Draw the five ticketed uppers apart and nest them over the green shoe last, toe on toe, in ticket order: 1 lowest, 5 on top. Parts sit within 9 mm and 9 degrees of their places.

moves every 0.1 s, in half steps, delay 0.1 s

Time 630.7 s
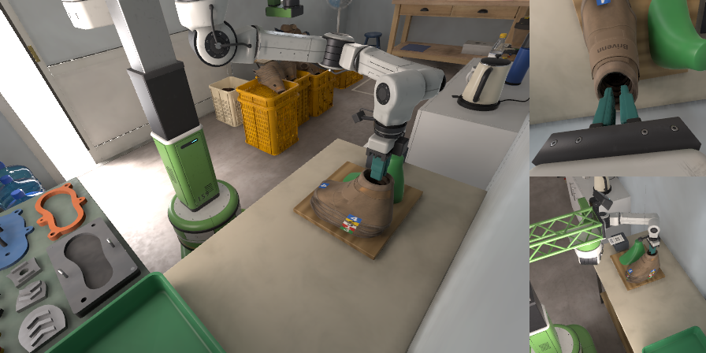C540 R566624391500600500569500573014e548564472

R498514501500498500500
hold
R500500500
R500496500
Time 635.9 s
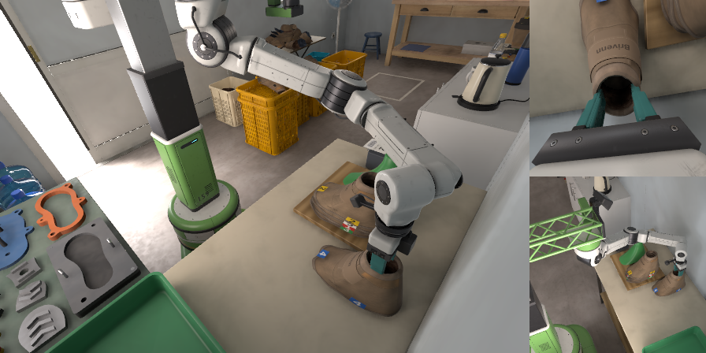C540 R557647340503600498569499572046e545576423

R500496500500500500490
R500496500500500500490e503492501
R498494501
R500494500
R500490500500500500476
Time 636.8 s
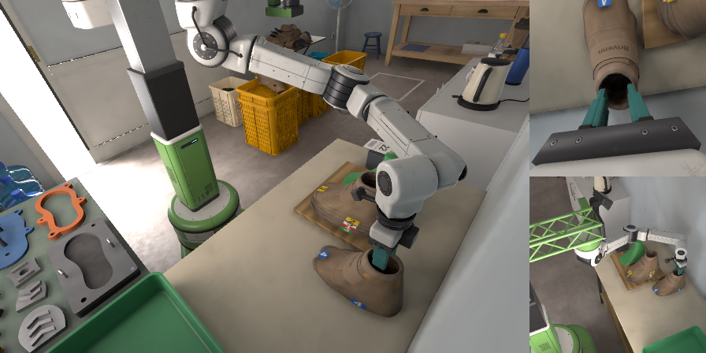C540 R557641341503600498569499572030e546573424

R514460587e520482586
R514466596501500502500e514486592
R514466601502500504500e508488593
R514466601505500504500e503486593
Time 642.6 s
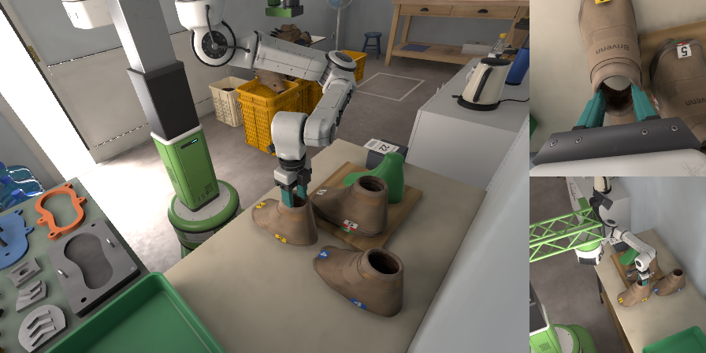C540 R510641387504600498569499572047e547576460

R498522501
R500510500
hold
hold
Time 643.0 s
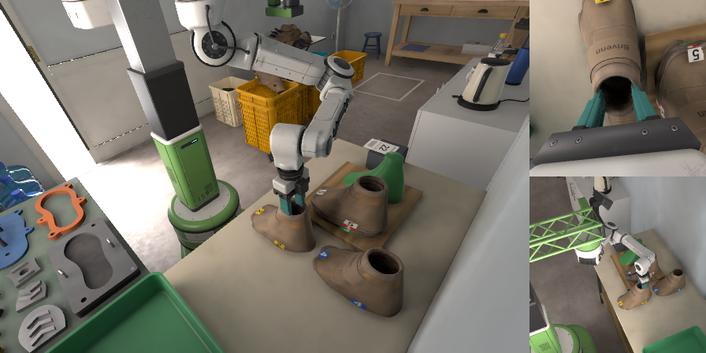C540 R509647387503600499569499572047e546579460

hold
R500498500500500500490
R500496500500500500490
R500496500500500500490
R498496501
R500494500
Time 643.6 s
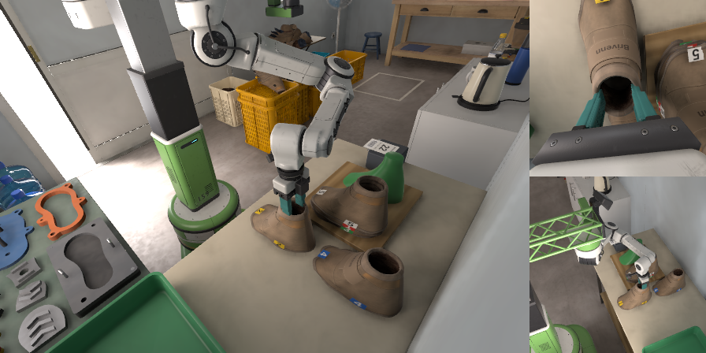C540 R509647387503600499569499572046e546579460

R500490500500500500490
R503470501500500500477
R510450502
R539448505
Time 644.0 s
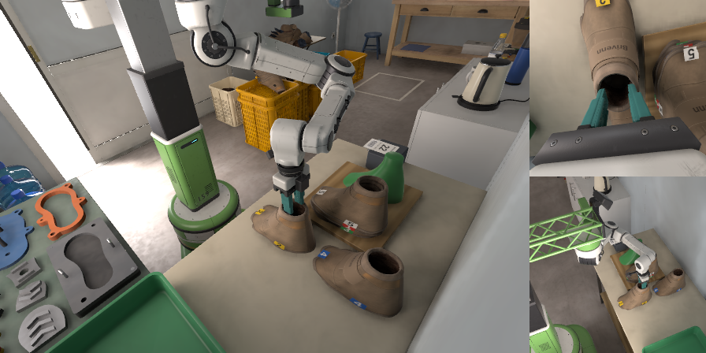C540 R509642387503600499569499572037e546578460

R567460508
R591470511501500502500
R601476513e502460544
R606478513501498502500e501462538
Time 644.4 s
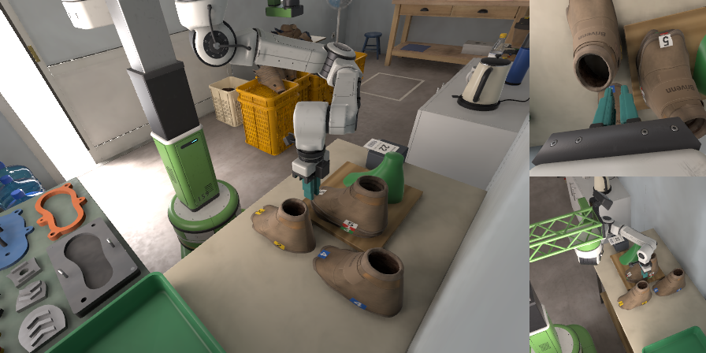C540 R524634388502600499569499572014e548571466

R607478515501498502500e500468530
R606478513e499472525
R606480513501500502500
R601482513
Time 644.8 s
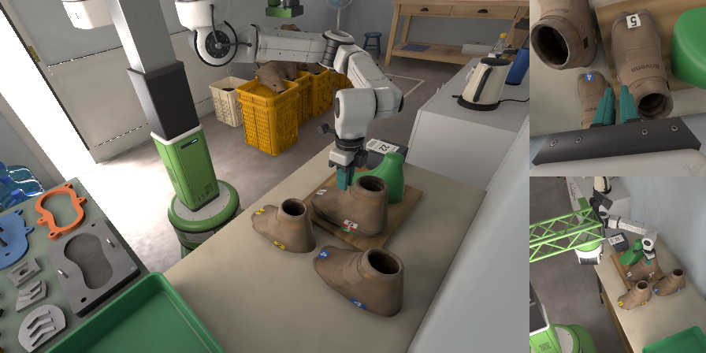C540 R547630391501600500569500572014e548563473

R590486512
R560502507
R530516502500500500500
R510516502
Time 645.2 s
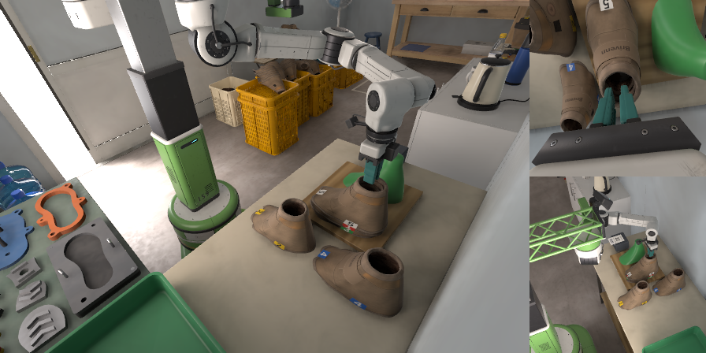C540 R563628393500600500569500573014e548561474

R503506501
hold
hold
R500514500500498500538
R501530502
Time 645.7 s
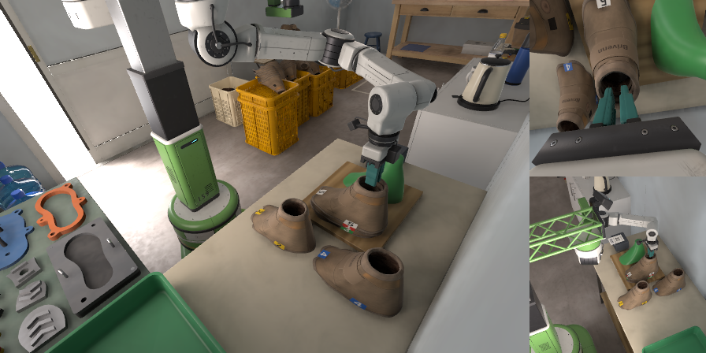C540 R564630393500600500569500573014e548562474

R501528502e498512496
R500514500
hold
hold
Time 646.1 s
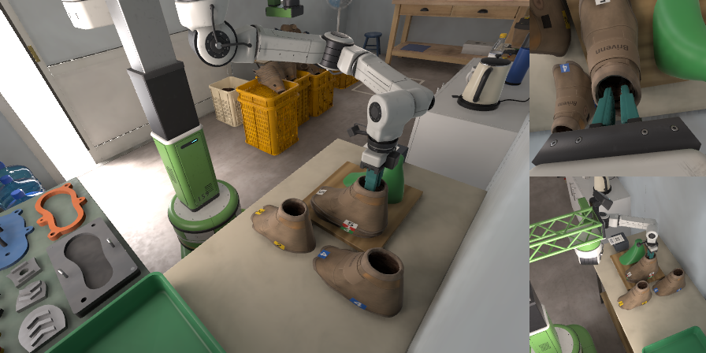C540 R564635393500600500568500573020e548564473

R500496500
hold
R500496500
R500494500
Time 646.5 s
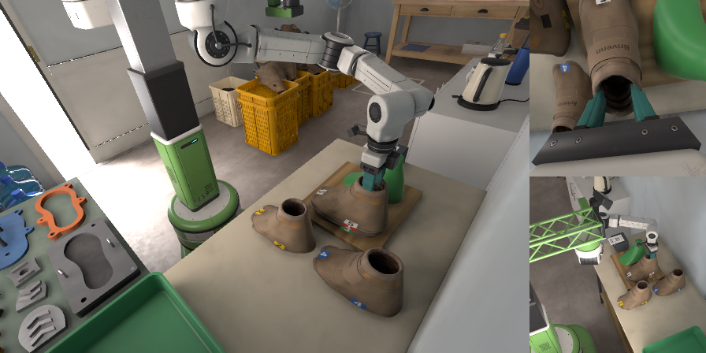C540 R564635393500600500568500573045e547565473

R500494500500498500500
R498494501
R498494501500500500500
R500492500
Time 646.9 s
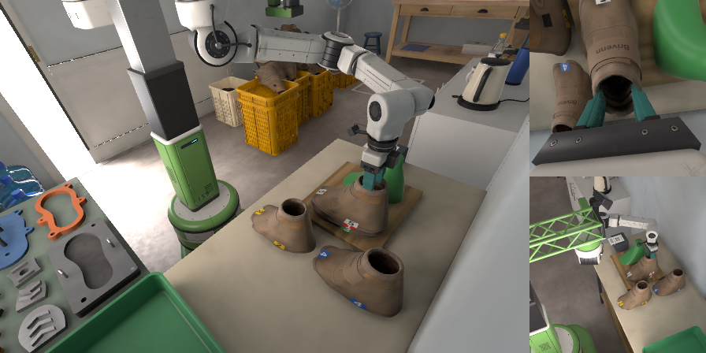C540 R564634393500600500568500574045e547564474

R500490500
R500490500
R500492500
hold
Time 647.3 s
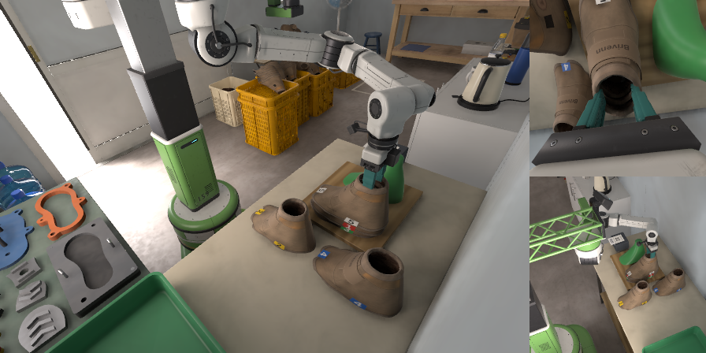C540 R564632393500600500568500573045e548563474

hold
hold
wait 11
R498472501
R498442501e506464503
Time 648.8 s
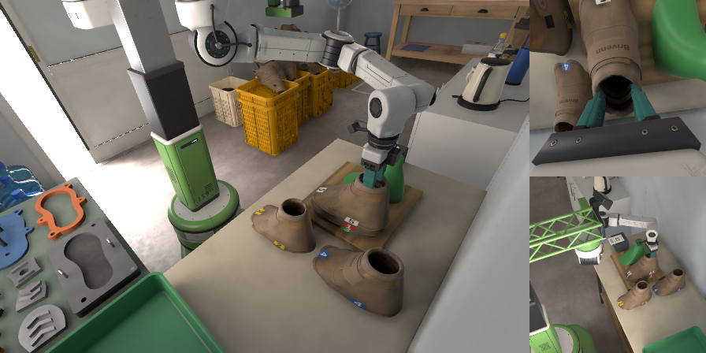C540 R564632393500600500568500573046e548563474

R500414500e508454503
R499400498e506464499
R494394488e505484493
R487402475e509496473
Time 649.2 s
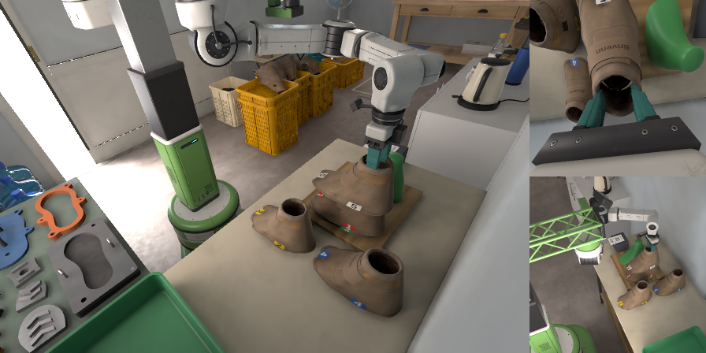C540 R564613393500600500568500573046e549556475

R473430448
R461458425
R453486409
R450508404499500498500e513498408
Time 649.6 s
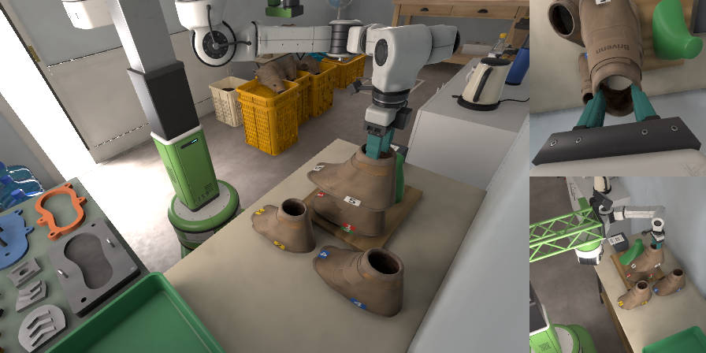C540 R558600381500600500568500573046e552554465

R450518404e509488410
R452518403499502498500e504492408
R452518403e498502404
R450518404e491508401
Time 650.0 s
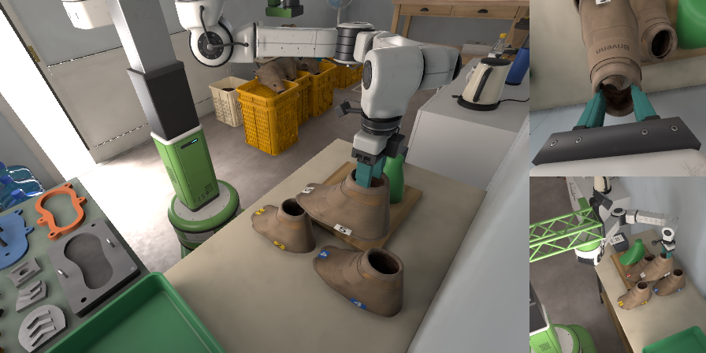C540 R547603360501600500568499573046e554553445

R451518406499500498500e487504405
R450518404
R450520404499502498500
R452526408
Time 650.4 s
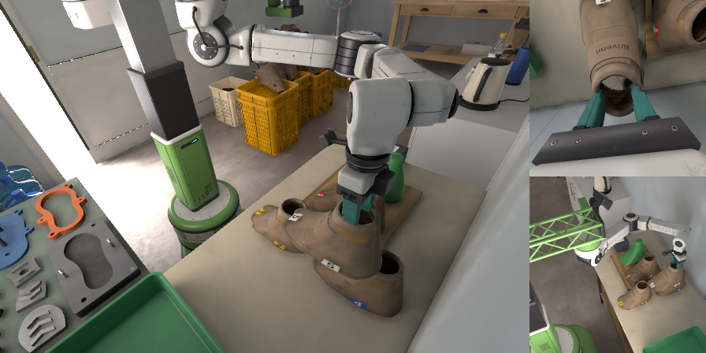C540 R537608340502600500568499573046e551554424

R461548421
R467570436497500499500
R472586447
R474592450
